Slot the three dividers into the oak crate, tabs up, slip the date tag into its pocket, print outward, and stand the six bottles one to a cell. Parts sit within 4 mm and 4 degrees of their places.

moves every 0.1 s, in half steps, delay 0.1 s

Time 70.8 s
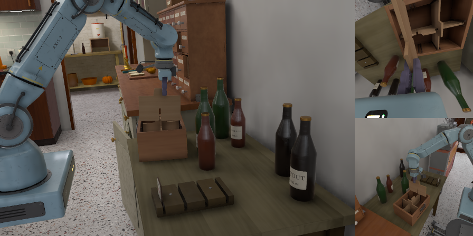C516 R483560539493600498492501600005e435475487

R499506513
R499504504
hold
hold
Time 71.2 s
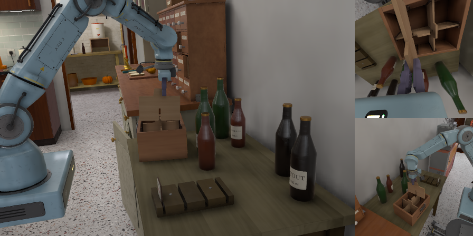C516 R483561541493600499492501600005e436476488

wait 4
R500506500
R500514500
R500516500
R500514500
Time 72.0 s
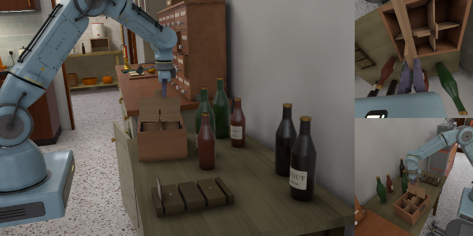C516 R483563541493600499492501600005e436476489

R501512498
R503512500
R503512500
R503510500
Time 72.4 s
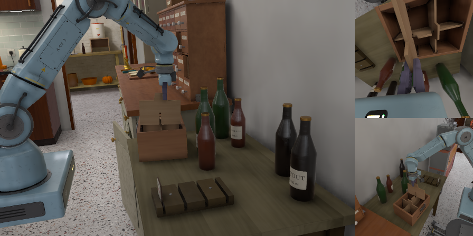C516 R483565541493600499492501600005e437477489

R500512500501500498500
R497514500501502496500
R496518499500502494500
R494520500501500493500
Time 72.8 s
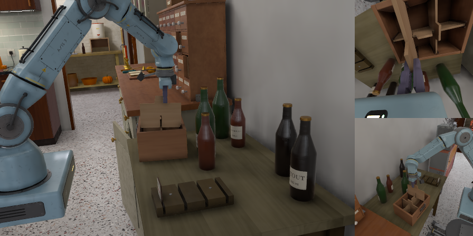C516 R483568541495600499493500600005e437477490

R494526500501500493500
R494530500500500494500
R497534500
R498530499
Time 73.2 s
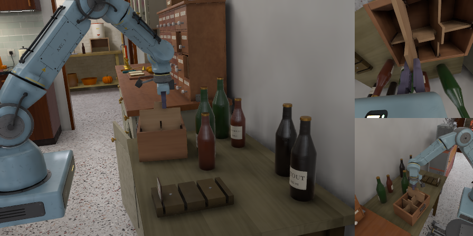C516 R482575541500600499493501600005e437478491

R498516499
R500508500
R500512500
R500522500
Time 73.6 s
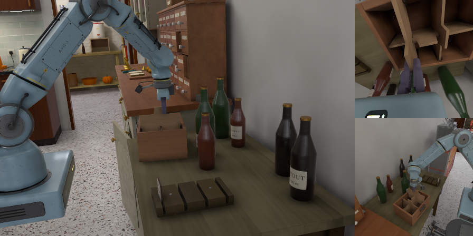C516 R482578541500600499493501600005e438480492

R500530500
R500536500
R500538500e519518506
R500536500
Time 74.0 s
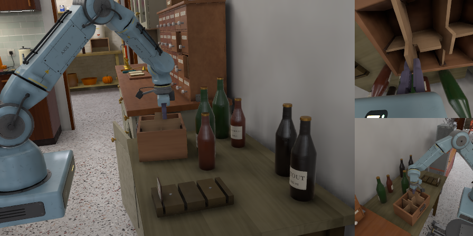C516 R482586541499600499493501600005e441483494

R501530498
R500520500
R500510500
R500506500
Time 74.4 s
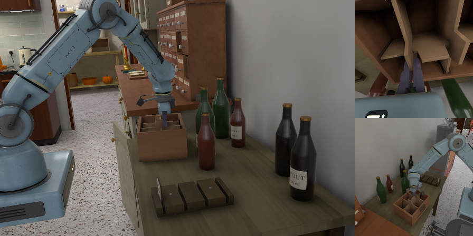C516 R482591541500600499493501600005e443485495

hold
hold
R500500500
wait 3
R500500500500500500510
hold
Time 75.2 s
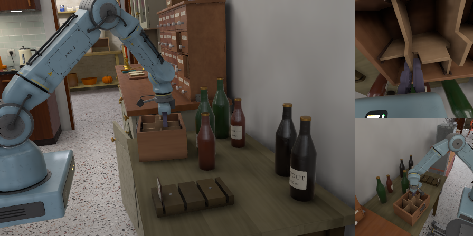C516 R482592541500600499493501600006e443485495

hold
hold
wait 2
R500488500
R500474503
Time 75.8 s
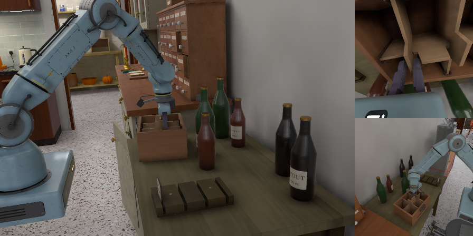C516 R482591541500600499493501600016e443485495

R500458500
R499450492500502500505
R499460462500510500500
R500476433500522500500
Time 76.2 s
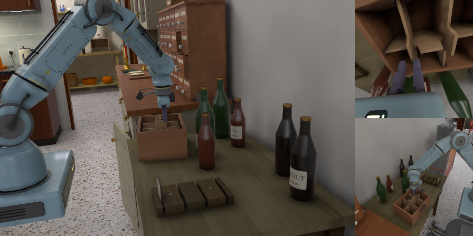C516 R482582540500600499494500600021e439479491

R500494409500538500500
R499508398500550500500
R500516397500554500500
R500520394500556500500
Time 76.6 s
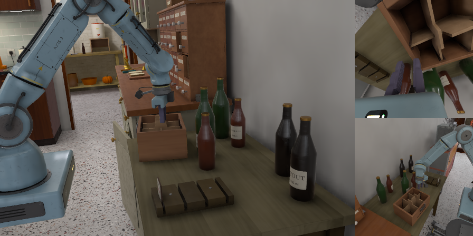C516 R482582520500600500525500597021e436473482

R498520392500558500500
R498520392500558500500
R500518397500556500500
R500518394499556502500
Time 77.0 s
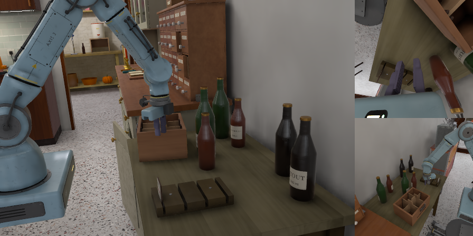C516 R482586496500600500564500577021e436471474

R500516391499556502500
R500514394500556500500
R499514395500554500500
R500516394500552500500
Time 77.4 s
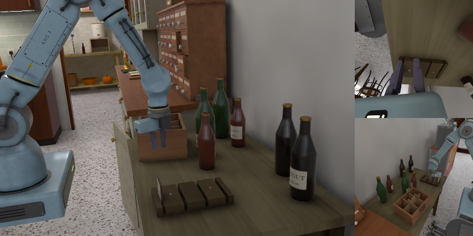C516 R482590473500600500590500543021e438470466

R500516397500536500500
R501516402500518500500
R499518419500508500500
R501516445
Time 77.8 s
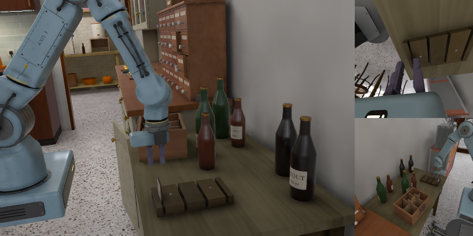C516 R482593451499600501598500521021e442472455

R499510470
R501508487
hold
hold
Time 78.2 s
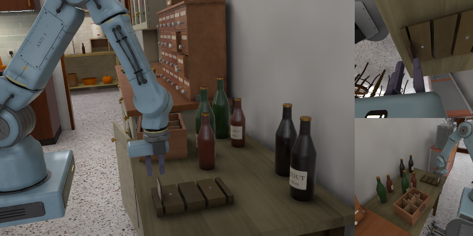C516 R482596445500600501598500520021e444473452

hold
hold
hold
R500510494
R499524492
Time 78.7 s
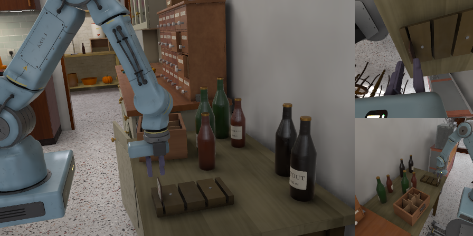C516 R482596444500600500598500521021e444473452

R498538493
R497544495
R497532497
R500516500
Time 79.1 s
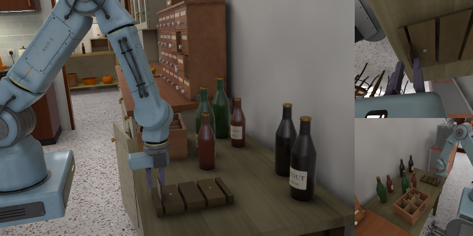C516 R482605443500600500598500520021e450478450

R500506500
hold
hold
R500500500500500500479
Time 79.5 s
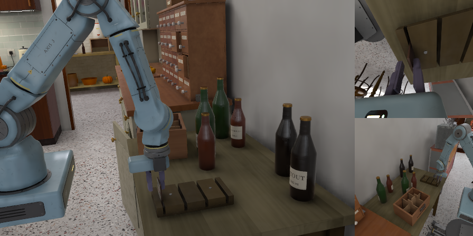C516 R482605443500600500598500520021e451479450

hold
hold
hold
hold
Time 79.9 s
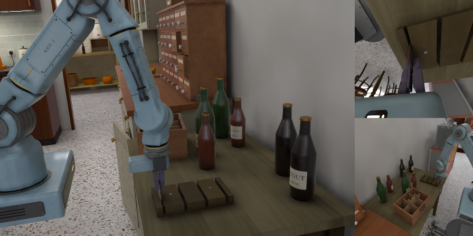C516 R482605443500600500598500520003e451479450

hold
hold
hold
R500488500
R499472502e479480500
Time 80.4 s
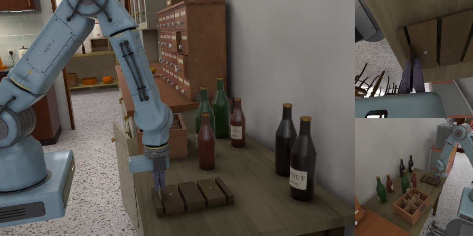C516 R482604443500600500598500520003e450478450

R499448502e459466504
R499430507e446458514
R492426533e438456528
R483434562e439460540
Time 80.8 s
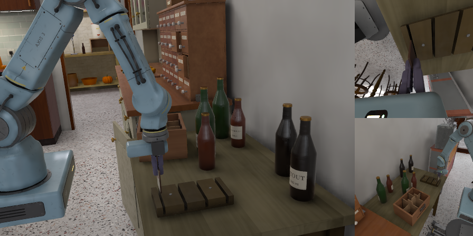C516 R481591446500600501598500520003e439470453

R479448582
R477458597
R476470601
R474476602
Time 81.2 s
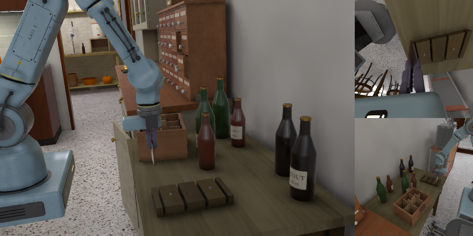C516 R476581466500600500598500520003e428464464

R471480603
R473482604502502501500
R474484602502506501500
R473486604500508500500
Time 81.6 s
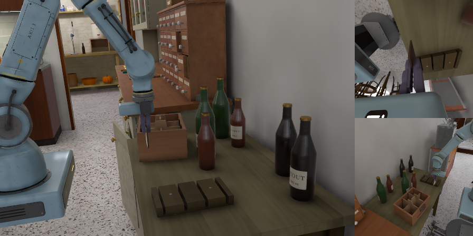C516 R469577489499600500598501518003e421462473

R471488603500508500500
R474488602500508500500
R474490602500508500500
R473490607502508501500
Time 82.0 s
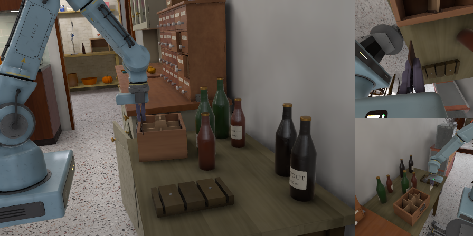C516 R463574512499600499599501512003e416463483

R472494608503506500500
R473498604501506498500
R473504601500504500500e498520548
R475508595
